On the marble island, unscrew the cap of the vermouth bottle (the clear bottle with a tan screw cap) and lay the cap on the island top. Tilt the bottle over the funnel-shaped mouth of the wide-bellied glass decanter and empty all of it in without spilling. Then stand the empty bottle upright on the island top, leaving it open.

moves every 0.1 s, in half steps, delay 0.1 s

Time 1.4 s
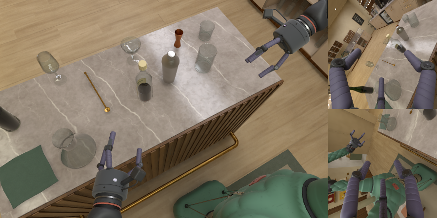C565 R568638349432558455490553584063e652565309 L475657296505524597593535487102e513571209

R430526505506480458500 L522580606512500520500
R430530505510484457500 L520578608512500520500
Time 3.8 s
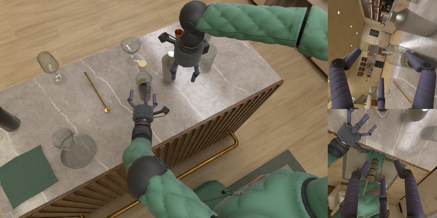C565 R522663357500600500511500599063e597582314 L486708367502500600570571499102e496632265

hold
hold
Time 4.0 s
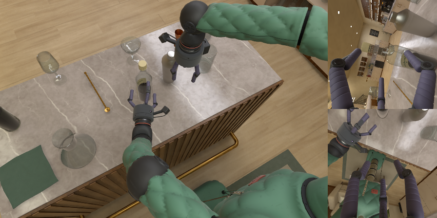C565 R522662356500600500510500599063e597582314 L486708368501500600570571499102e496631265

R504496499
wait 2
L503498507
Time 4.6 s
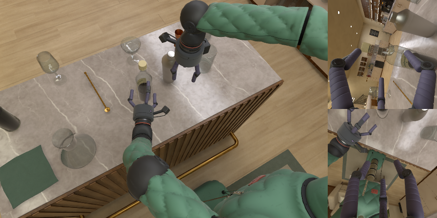C565 R522662356500600500510500599063e597581314 L487708368502500600570571499102e496631265

L499512561
L499516573
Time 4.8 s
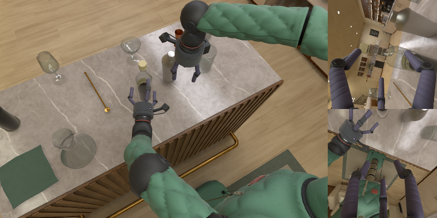C565 R522662356500600500511500599063e597581314 L486709374502500600570571499102e498635268

L500516575500500500500
L501516571
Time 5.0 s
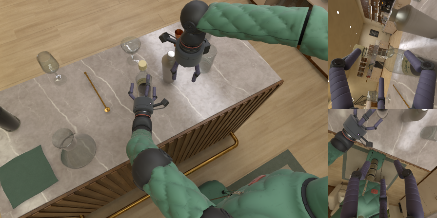C565 R522662357500600500510500599063e597581314 L486711381502500600570571499102e499639272

L501518561
L503522546
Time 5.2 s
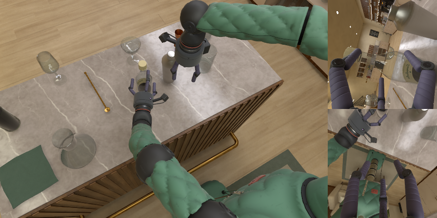C565 R522662357500600500510500599063e597581314 L486713385502500600570571499102e500641274

L502524534
L500522522
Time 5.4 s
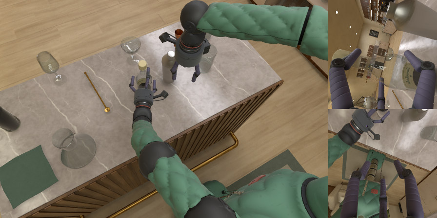C565 R522662356500600500510500599063e597581314 L486715390502500600570571499102e502646278

L501518514
L501510508
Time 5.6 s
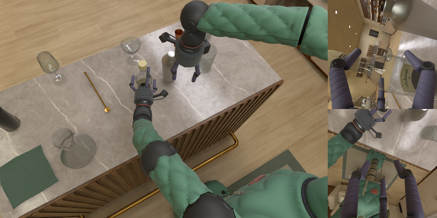C565 R522662356500600500510500599063e597581314 L486717392502500600570571499102e503648278

hold
hold
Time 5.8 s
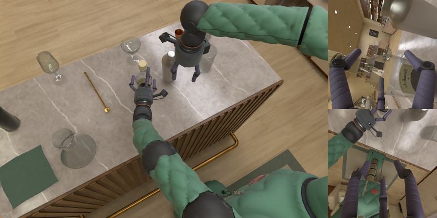C565 R522662356500600500511500599063e597581314 L485718393502500600570571499102e503650279

hold
L504496497500500500460
L504496497500500500460
L502496498500500500460
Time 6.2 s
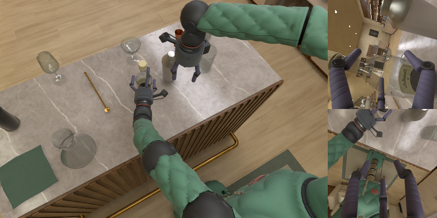C565 R522662356500600500511500599063e597581314 L486718393502500600570571499102e503650279

hold
L502496500500500500460
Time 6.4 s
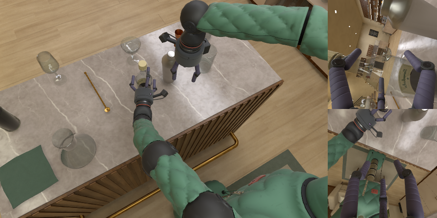C565 R522662356500600500510500599063e597581314 L485718392502500600570571499095e503650279

L504496499500500500490
R504498499 L504496499500500500490
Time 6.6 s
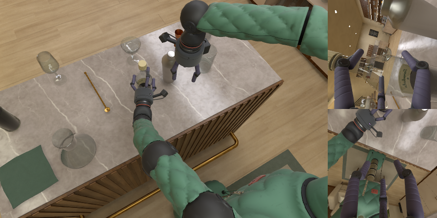C565 R522662356500600500510500599063e597581314 L485718392502500600570571499093e503650279

L504496499500500500490
hold
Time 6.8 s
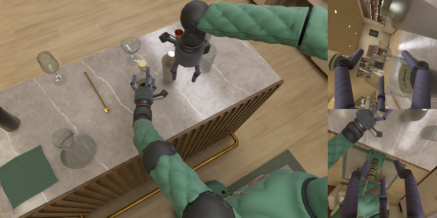C565 R522662356500600500510500599063e597581314 L486718392502500600570571499093e503650279

hold
hold
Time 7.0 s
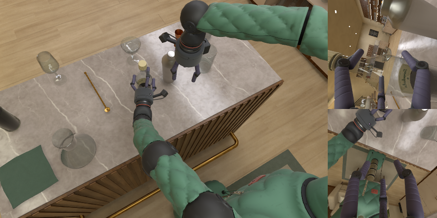C565 R522662357500600500510500599063e597581314 L486718392502500600570571499093e503650279

hold
L509488492
L517478483
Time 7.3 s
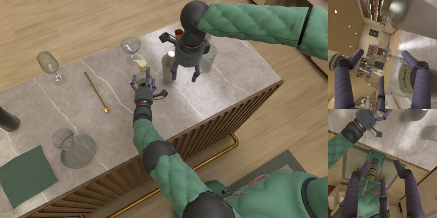C565 R522662357500600500510500599063e597581314 L486718392502500600570571499093e503650279

R498502498 L534464465
R489508498 L547452448
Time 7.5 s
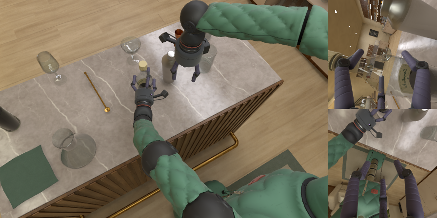C565 R522663357500600500510500599063e597581314 L487718391502501600571571498093e503646278

R473518499 L561452434
R458528504 L569460424
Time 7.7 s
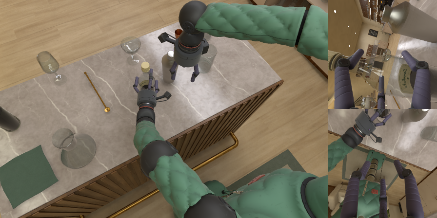C565 R521663357500600500511500599063e595583314 L491715386502501600571571498093e503640275

R450536505 L572472419
R452534507 L572480419
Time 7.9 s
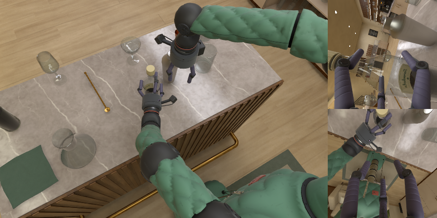C565 R518665357501600500511500599063e593585314 L496713380502501600571571498093e503637274

R466524504 L569486424
R482512501 L563488433
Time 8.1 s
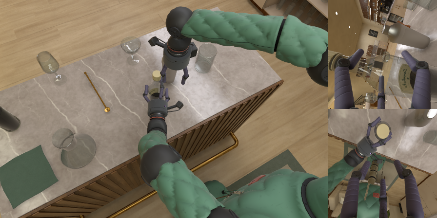C565 R513669358501600500511500599063e588590315 L502712373502501600571571498093e504633271

R496504499 L548488450
L531488470
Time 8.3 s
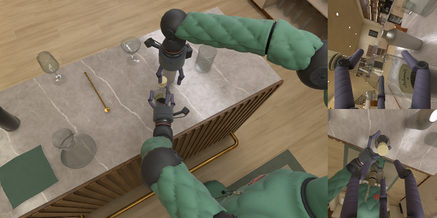C565 R510671358501600500511500599063e586593315 L508712367502501600571571498093e504631269

hold
hold
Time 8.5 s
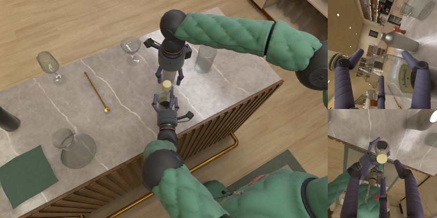C565 R510671358500600500511500599063e585593315 L511711363502500600571570498093e505630268

L502492500
hold
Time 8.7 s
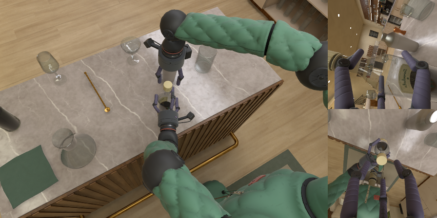C565 R510671358500600500510500599063e585593315 L511711363502500600571571499093e505630268

hold
hold
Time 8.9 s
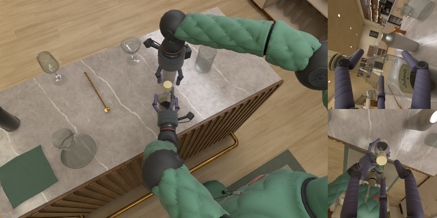C565 R510671358500600500510500599063e585593315 L511711363502500600571571499093e505630268

hold
R504496497
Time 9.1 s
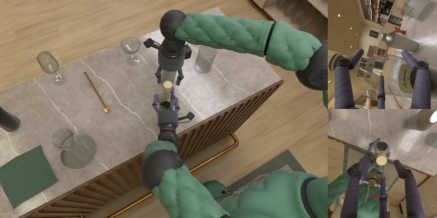C565 R510671358500600500510500599063e586593315 L511711363502500600571571499093e505630268

L502494500498500502500
hold
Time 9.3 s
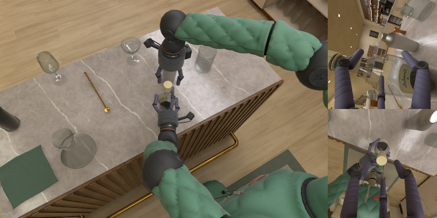C565 R510671358500600500510500599063e585593315 L511711363502500600571571499093e505630268

R506496497
L504492497500500500500
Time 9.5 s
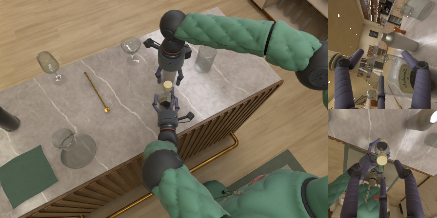C565 R510671358500600500511500599063e585593315 L511711363502500600570571498093e505630268

hold
hold
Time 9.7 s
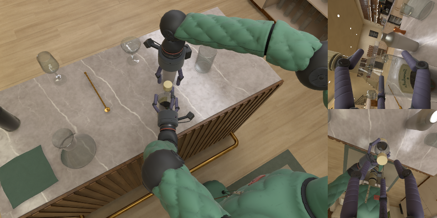C565 R510671358500600500510500599063e586593315 L511711363502500600570571498093e505630268

R504506499 L504494499
R502518500
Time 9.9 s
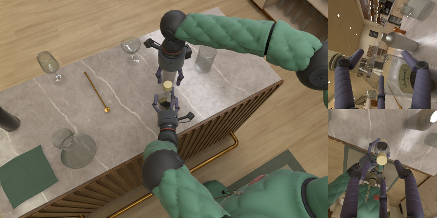C565 R510671358500600500510500599063e586593315 L511711363502500600571571498093e505630268

R502536500
R500546500
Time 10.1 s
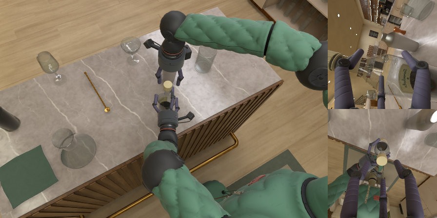C565 R510673358500600500510500599063e585594316 L511711363502500600570571498093e505630268

R502550500
R502544500
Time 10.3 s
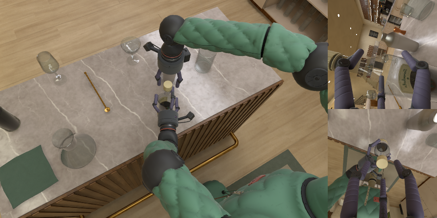C565 R510677358501600500510500599063e585595316 L511711363502500600570571498093e505630268

R504530499
R506518497
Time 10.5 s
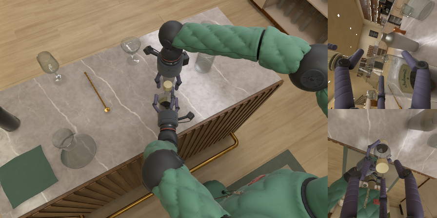C565 R509681359501600500510500599063e584597317 L511711363502500600571571498093e505630268

R506508497
hold
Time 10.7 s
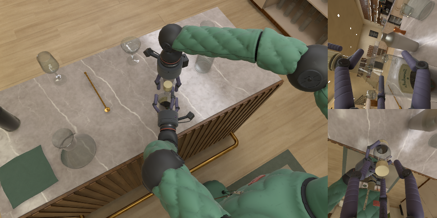C565 R509684359500600500510500599063e584598317 L511711363502500600570571498093e505630268

hold
R504496497500500500460
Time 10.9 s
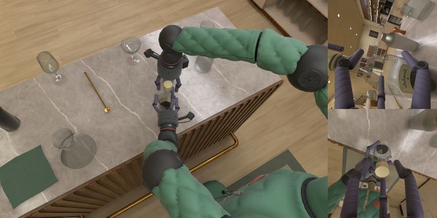C565 R510684358500600500510500599063e584598317 L511711363502500600570571498093e505630268

R504496497500500500460
R504496497500500500460
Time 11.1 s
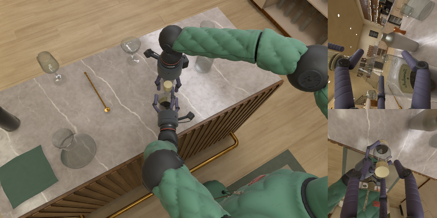C565 R510684359500600500510500599063e584598317 L511711363502500600570571498093e505630268

hold
hold
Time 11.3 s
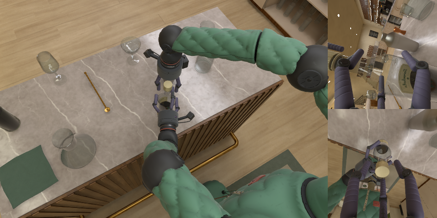C565 R509684358501600500510500599062e583598317 L511711363502500600570571498093e505630268

R504496499500500500460
R504496499500500500460
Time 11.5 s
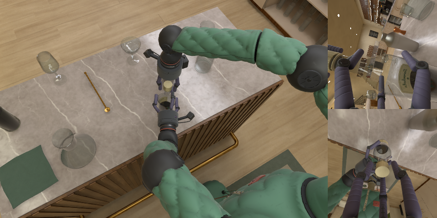C565 R509684358501600500510500599033e583598317 L511711363502500600570571498093e505630268

hold
R504496499500494500500
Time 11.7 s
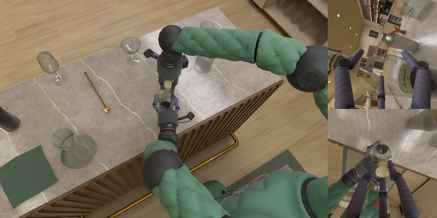C565 R509684358501600500510500599032e583598317 L511711363502501600570571498093e505630268

R504496497500454502500
R506496497500410502500
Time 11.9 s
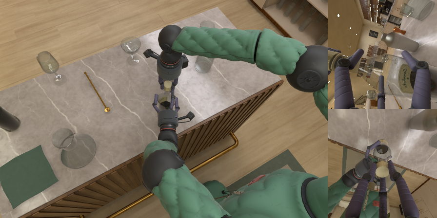C565 R509684359501600500509500600032e583598317 L511711363501501600570571499093e505630268

R506496497500374500500
R506496499500362500500 L504494497500506500500
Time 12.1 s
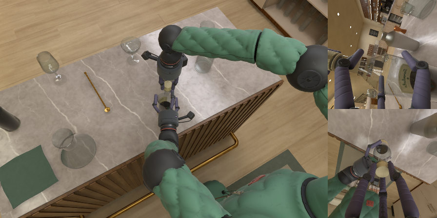C565 R509684358500600500489500599032e584598317 L511711363500501600570571500093e505630268

R504496497500360500500 L502494498
R504496499498362500500
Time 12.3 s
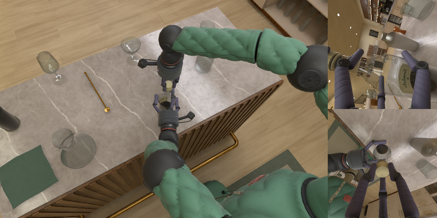C565 R509684358500600500441500581032e583598317 L511711363502501600571571498093e505630268

R506496499500362500500
R506496499500362500500
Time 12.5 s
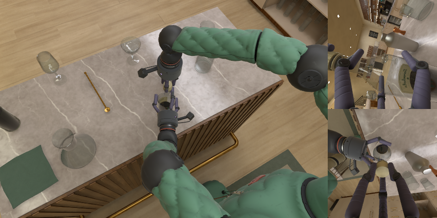C565 R509684358500600500413500550032e584598317 L511711363503501600571571498093e505630268

R506496499500362500500 L504492499
R506498499500362500500
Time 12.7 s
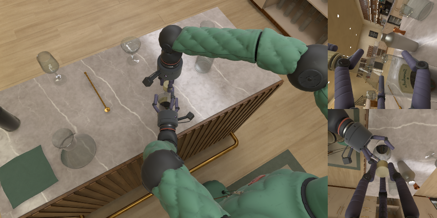C565 R509684358500600500401500511032e584598317 L511711363502501600570571498093e505630268

R504498499500362500500
R504498497500362500500
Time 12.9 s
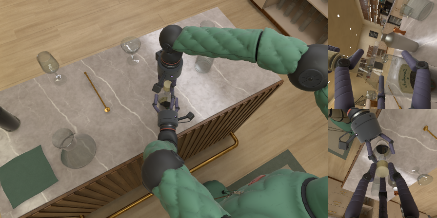C565 R509684358500600500402500479032e584598317 L511711363502501600571571498093e505630268

R504498497502362500500
R506498497502362500500
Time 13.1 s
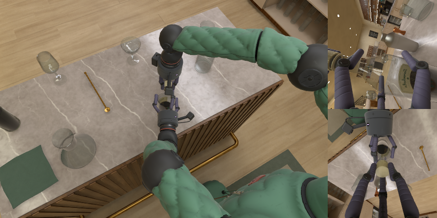C565 R509684359500600499425499433032e584598317 L511711363502500600571571498093e505630268

R506498497502362500500
R506498499502362500500
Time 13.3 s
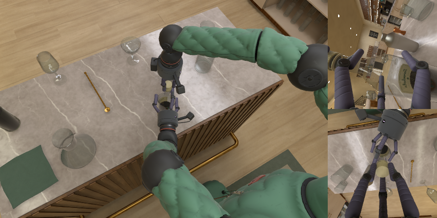C565 R509684358500600499450499414032e584598317 L511711363502500600571571498093e505630268

R504498499502362500500
R504500499502362500500
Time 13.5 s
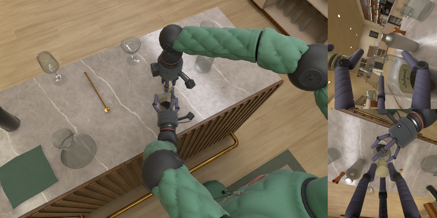C565 R509684358500600499489499401032e584597317 L511711363502500600570571498093e505630268

R504500499502362500500
R504500499502362500500
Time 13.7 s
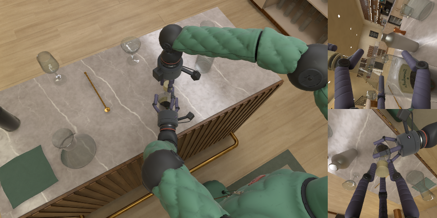C565 R509684358500600499530499405032e584598317 L511711363502500600570571498093e505630268

R506500499502362502500
R506500497502362502500
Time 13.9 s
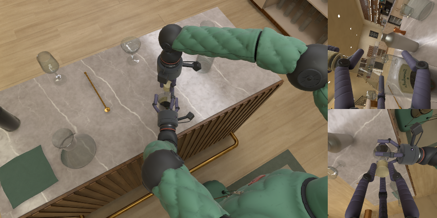C565 R509684358500600499574499432032e583598318 L511711363502500600570571498093e505630268

R506500497502362502500
R504500497500362502500
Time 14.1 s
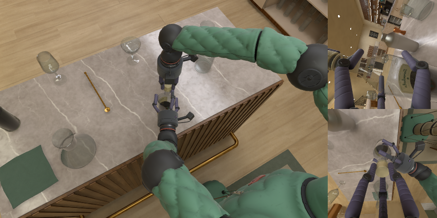C565 R509684358500600499591499458032e584598318 L511711363502500600570571498093e505630268

R504500497500362500500
R504500499500370500500
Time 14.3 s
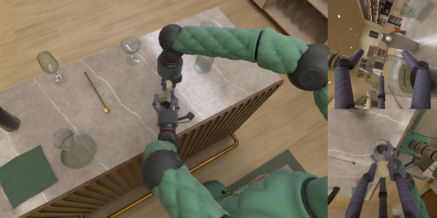C565 R509684358500600499600500509032e583598317 L511711363502500600570571498093e505630268

R506496497500408500500
R506488497
